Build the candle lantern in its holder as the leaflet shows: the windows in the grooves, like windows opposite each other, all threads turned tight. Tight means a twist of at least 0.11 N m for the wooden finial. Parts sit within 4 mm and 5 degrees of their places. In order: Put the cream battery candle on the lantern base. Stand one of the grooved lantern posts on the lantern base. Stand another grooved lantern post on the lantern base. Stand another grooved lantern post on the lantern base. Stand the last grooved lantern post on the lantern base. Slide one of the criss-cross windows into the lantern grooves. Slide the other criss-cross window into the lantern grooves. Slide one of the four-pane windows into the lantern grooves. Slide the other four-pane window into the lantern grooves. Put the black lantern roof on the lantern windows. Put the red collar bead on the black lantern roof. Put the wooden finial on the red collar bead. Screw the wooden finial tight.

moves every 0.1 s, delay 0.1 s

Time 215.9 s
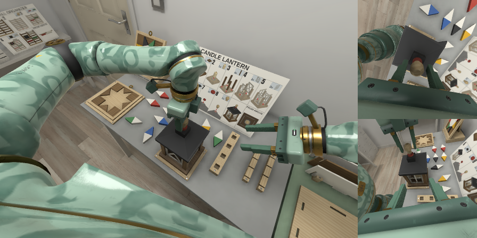C554 R548591303427557537544500590058e632552225 L503598318499600499540501591047e432549330 E521554

hold
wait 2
L499499499500500500494
L499499499500501500500
L500500500500518500500
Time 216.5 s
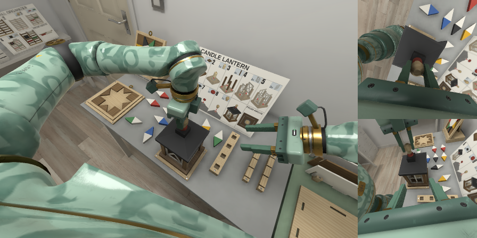C554 R548591303427557537544500590058e632552225 L503598318499600499541501591030e432549330 E521554

L500500500500539500500
L500500500500551500500
L500500499500554501500
L500500499500554501500
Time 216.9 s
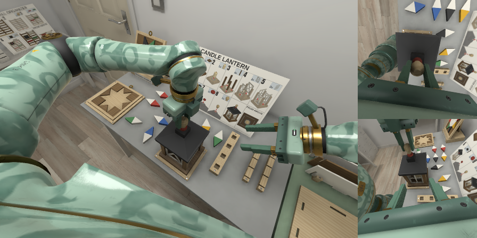C554 R548591303427557537544500590058e632552225 L504598318499600499578501563030e432545331 E521554

L499500499499554500500
L499500500499554500500
L499500500500554501500
L500500499500554501500
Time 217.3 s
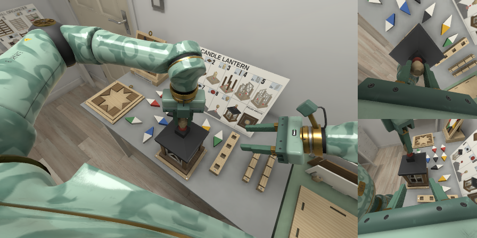C554 R548591303427557537544500590058e632552225 L504598318499600499599501487030e432539331 E521554

L499500499500554500500
L499500500500554500500
L499500500500554500500
L500500500500554500500
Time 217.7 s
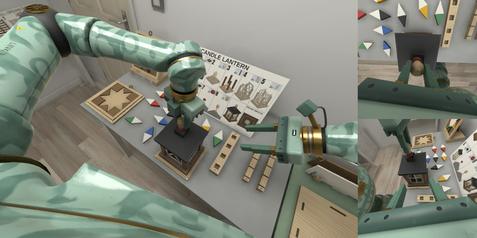C554 R548591303427557537544500590058e632552225 L503598318499600499560500420030e433533332 E521554

L500500499500554500500
L500500500500554500500
L499500500500554500500
L499500500499554500500
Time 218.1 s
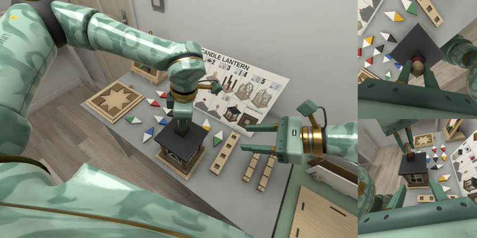C554 R548591303427557537544500590058e632552225 L504598318499600499484499401030e434527332 E521554

L499500500499554501500
L500500500500554501500
L500500499500554500500
L499500499499555500500
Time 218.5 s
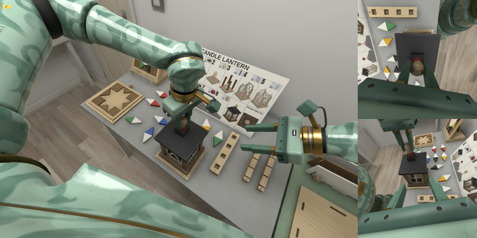C554 R548591303427557537544500590058e632552225 L504598318499600500419499442030e435522331 E521554

L499500500499555501500
L500500500500554501500
L500500500500554500500
L499500500500554500500
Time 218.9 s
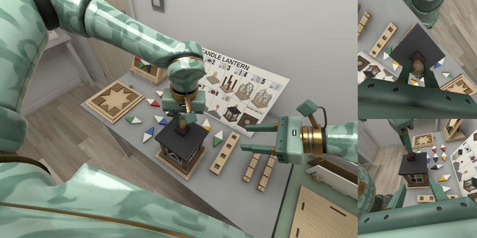C554 R548591303427557537544500590058e632552225 L504598318499600499402499518030e437518331 E521554

L499500500500553500500
L500500500500536501500
L500500500500515501500
hold
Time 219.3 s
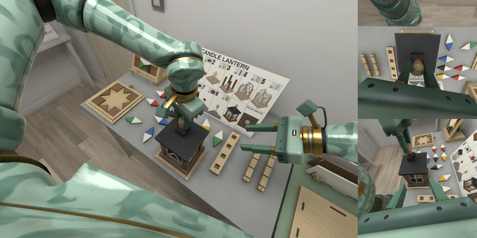C554 R548591303427557537544500590058e632552225 L504598318499600499437500577030e438515330 E521554

hold
L500500499500500500517
hold
L500500500
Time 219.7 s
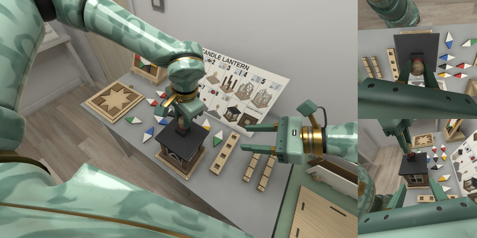C554 R548591303427557537544500590058e632552225 L504598318499600499439500579032e438515330 E521554

hold
L499500500500498500500
L500500500500481500500
L500500499500460500500
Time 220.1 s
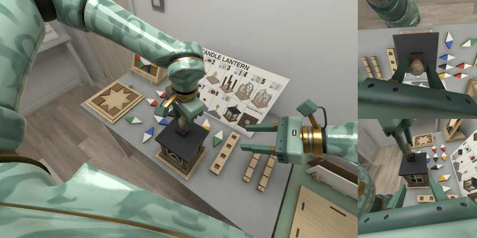C554 R548591303427557537544500590058e632552225 L503598318499600499438500579047e438515330 E521554

L500499499501448500500
L500499500501445500500
L500500500500444500500
L500500500500444500500
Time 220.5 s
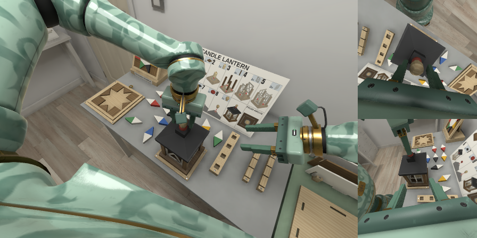C554 R548591303427557537544500590058e632552225 L504598318499600499403499522047e437518330 E521554

L499500500500444500500
L500499500501444500500
L500500499501444500500
L500500499501445500500
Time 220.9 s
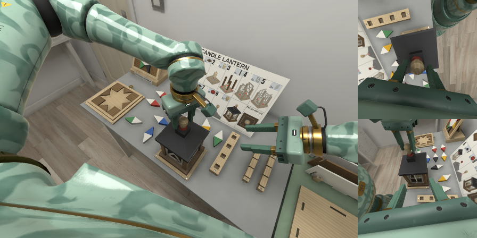C554 R548591303427557537544500590058e632552225 L504598318499600499418498443047e436523331 E521554

L500500500500445500500
L500500500500444500500
L499500500501444500500
L499499499501444500500
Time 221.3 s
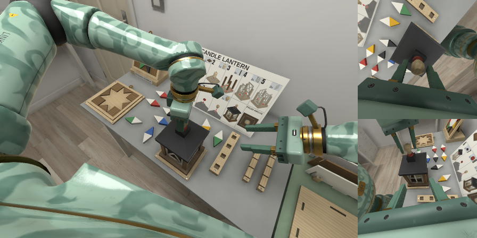C554 R548591303427557537544500590058e632552225 L504598318499600499486498401047e434528331 E521554

L500499499501445500500
L500500500500445500500
L500500500500444500500
L500500500501444500500
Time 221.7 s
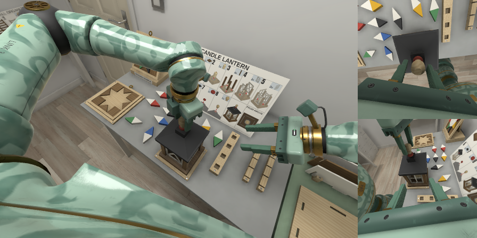C554 R548591303427557537544500590058e632552225 L503598318499600499563500422047e433533332 E521554

L500500499501445500500
L500500499500445500500
L500500500500444500500
L500500500501444500500
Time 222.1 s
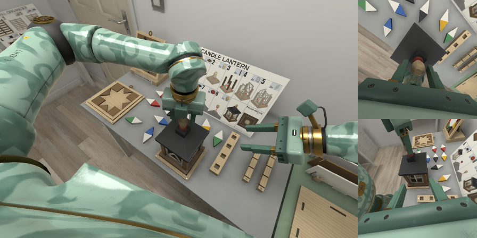C554 R548591303427557537544500590058e632552225 L504598318499600499600501493047e433539331 E521554

L499500500501445500500
L499500500500446500500
L500500500500463500500
L500499500500485500500
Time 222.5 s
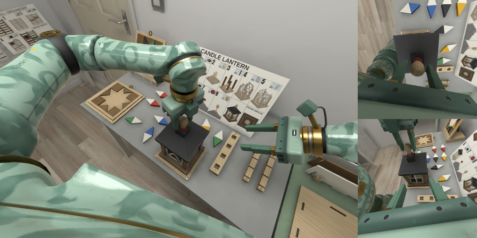C554 R548591303427557537544500590058e632552225 L503598318499600499573501568047e432545331 E521554

L500499499
hold
hold
hold
L500500500500500500478
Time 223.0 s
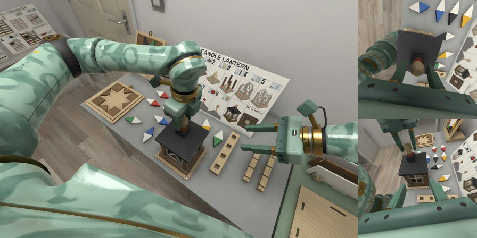C554 R548591303427557537544500590058e632552225 L504598318499600499564501577047e432546330 E521554

L499500500
hold
hold
L500500500500500500494
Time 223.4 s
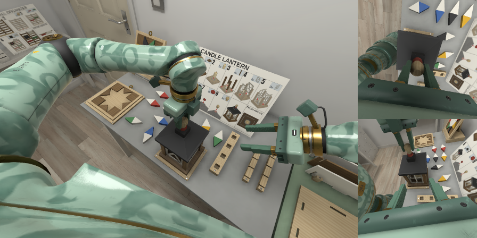C554 R548591303427557537544500590058e632552225 L503598318499600499564501577031e432546330 E521554

hold
L500500500500508500500
L499500499500529500500
L499500499500547500500
L500500500500554501500
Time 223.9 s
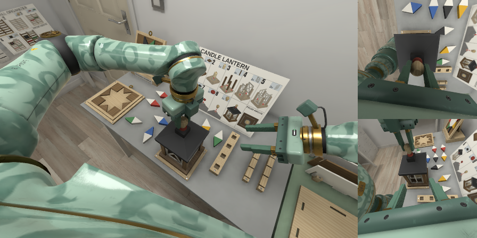C554 R548591303427557537544500590058e632552225 L503598318499600499583501556030e432545331 E521554

L500500500500554501500
L500500500500555500500
L499500499499555500500
L499500499499555501500
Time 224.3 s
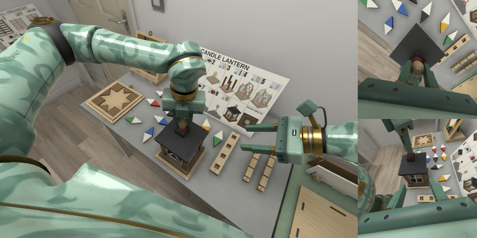C554 R548591303427557537544500590058e632552225 L504598318499600499598501479030e432538331 E521554

L499500500500555500500
L500500500500554500500
L500500500500554500500
L500501500500555500500
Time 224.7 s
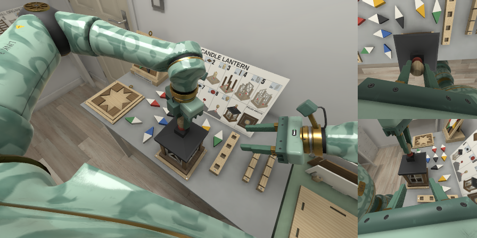C554 R548591303427557537544500590058e632552225 L504598318499600499553500415030e433533332 E521554

L499501499500555500500
L499501499500555500500
L499501500500555500500
L500501500499554500500
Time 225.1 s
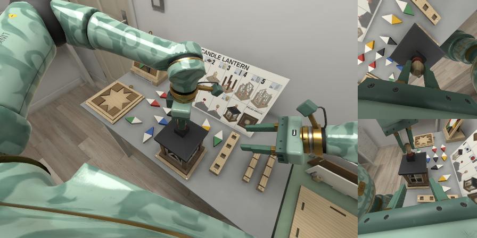C554 R548591303427557537544500590058e632552225 L504598318499600499474499403030e434527332 E521554

L500501500499554501500
L499501500500555501500
L499501500500555500500
L499501500499555500500
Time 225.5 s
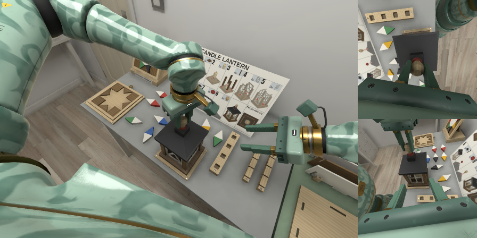C554 R548591303427557537544500590058e632552225 L504598318499600500413499452030e436522331 E521554

L500501500499555500500
L500501500500555500500
L500501500500550500500
L500501500500540500500
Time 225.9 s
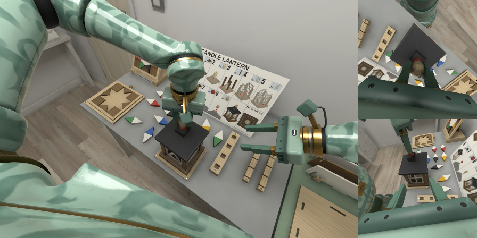C554 R548591303427557537544500590058e632552225 L504598318499600499404500529031e437518331 E521554

L500501500500530501500
L500501500500520501500
L500501500500512500500
L500501499500506500500
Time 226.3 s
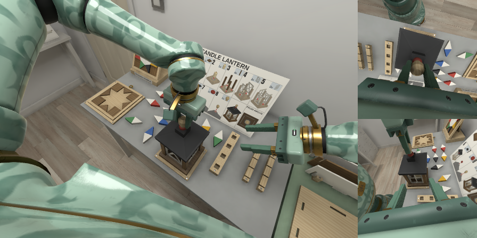C554 R548591303427557537544500590058e632552225 L504598318499600499422500562031e438516330 E521554

L499500499500503500500
hold
hold
L500500500500501500528
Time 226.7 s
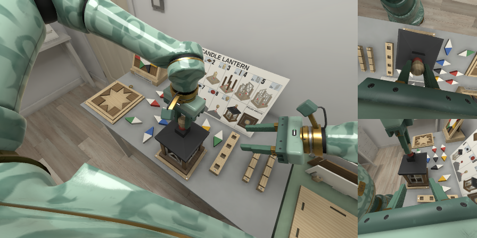C554 R548591303427557537544500590058e632552225 L504598318499600499424500565030e438516330 E521554

hold
hold
hold
hold
